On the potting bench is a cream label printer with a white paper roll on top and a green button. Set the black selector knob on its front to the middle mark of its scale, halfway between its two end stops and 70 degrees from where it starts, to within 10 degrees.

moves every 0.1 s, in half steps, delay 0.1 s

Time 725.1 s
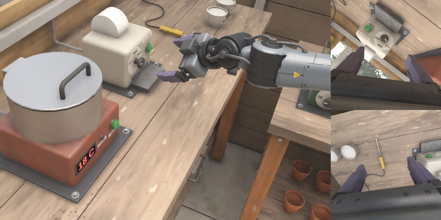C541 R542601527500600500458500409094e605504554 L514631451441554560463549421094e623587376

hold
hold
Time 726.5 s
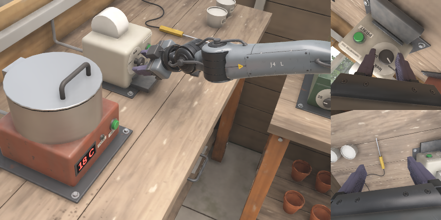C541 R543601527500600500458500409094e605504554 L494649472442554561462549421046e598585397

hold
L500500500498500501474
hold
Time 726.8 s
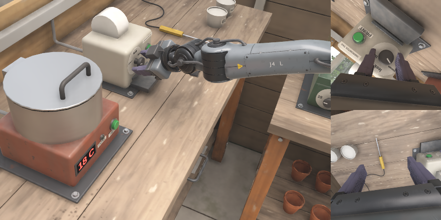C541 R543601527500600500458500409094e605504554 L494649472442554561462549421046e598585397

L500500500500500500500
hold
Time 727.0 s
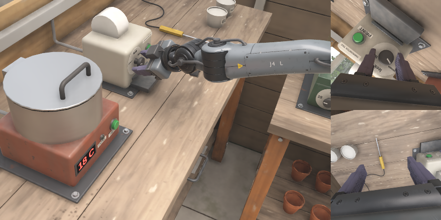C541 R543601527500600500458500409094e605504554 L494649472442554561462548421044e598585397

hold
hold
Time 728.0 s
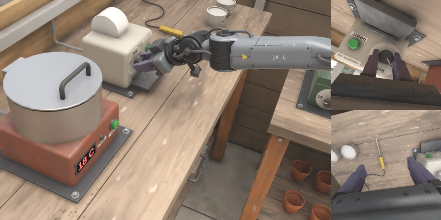C541 R543601527500600500458500409094e605504554 L494650472434560545458520412034e599586398

L498500496466500516500
L498500496467500515500
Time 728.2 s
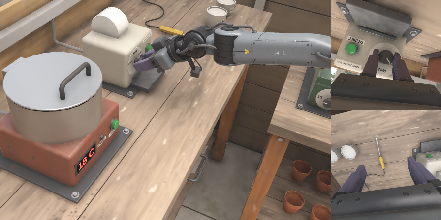C541 R543601527500600500458500409094e605504554 L494650472431562537457506410034e599586399

L498498496467500515500
L498498496467500515500
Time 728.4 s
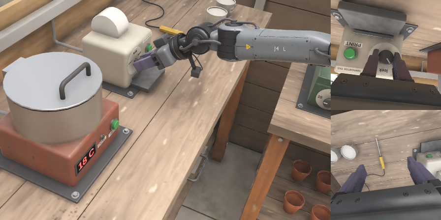C541 R543601527500600500458500409094e605504554 L494650472427562529457492410034e598585400

L498498496468500517500
L498498496468500517500
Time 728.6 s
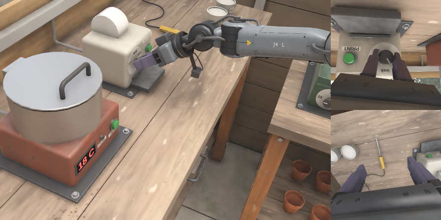C541 R543601527500600500458500409094e605504554 L494650472424561524457481411034e598585402

L498498496467500515500
L498498496466498516500
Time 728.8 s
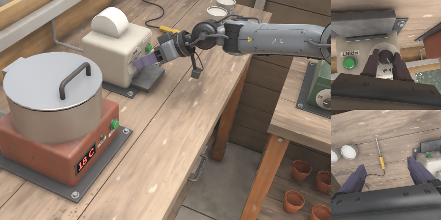C541 R543601527500600500458500409094e605504554 L494650472420558516459468415034e596584404

L498498496466498516500
L497498495467498515500
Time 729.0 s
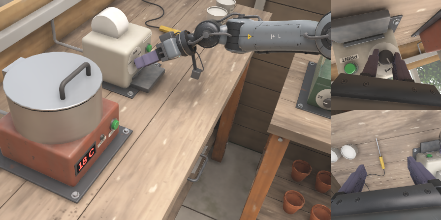C541 R543601527500600500458500409094e605504554 L494650471416554507462451422034e594582411

L497498495472498515500
L497498495475498513500
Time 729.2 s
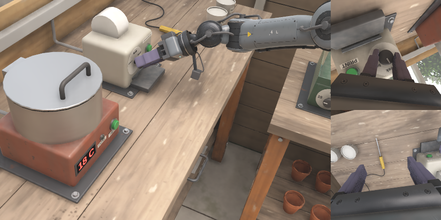C541 R543601527500600500458500409094e605504554 L494650471413550501465441428034e593580416

L497496495484498508500
hold
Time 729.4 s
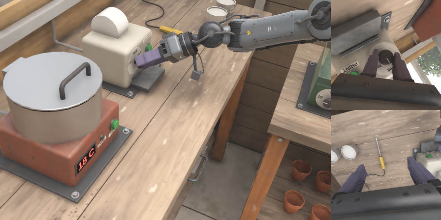C541 R543601527500600500458500409094e605504554 L494650471412547499467435432034e592579419

hold
L499500498500500500500
hold
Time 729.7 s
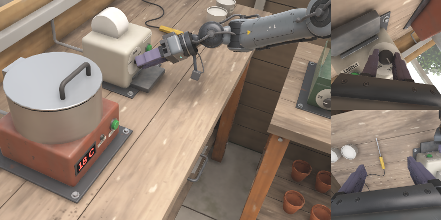C541 R543601527500600500458500409094e605504554 L494650471412547498467434432034e592578420

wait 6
L499500498500500500513
hold
hold
hold
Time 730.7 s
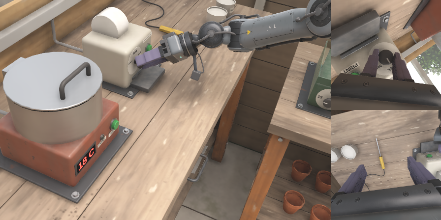C541 R543601527500600500458500409094e605504554 L494650471412547498467434433034e592578421

L500500500
hold
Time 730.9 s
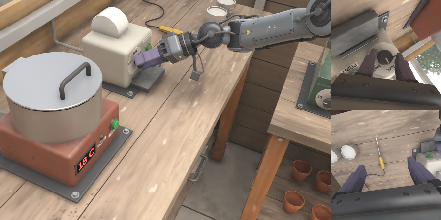C541 R542601527500600500458500409094e605504554 L493649471411546498467434433047e592578420

L502502504500500500524
L514494501
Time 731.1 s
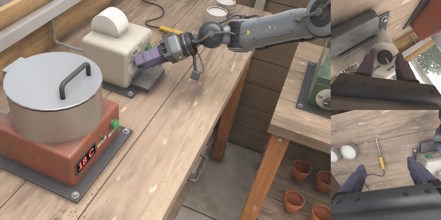C541 R543601527500600500458500409094e605504554 L494650471411547498467434433054e592578421

L534480500502498499519
L560470497
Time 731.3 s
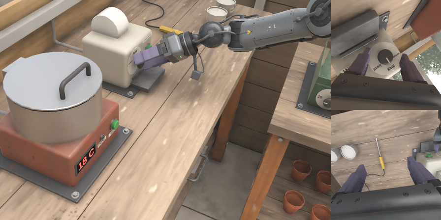C541 R542601527500600500458500409094e605504554 L496648471411546498467434432077e595580417

L577460500
L581460502
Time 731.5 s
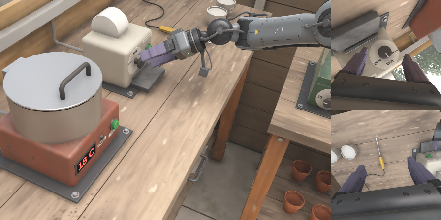C541 R542601527500600500458500409094e605504554 L503644471412547497467435432080e600584412

L570464503
L544474501
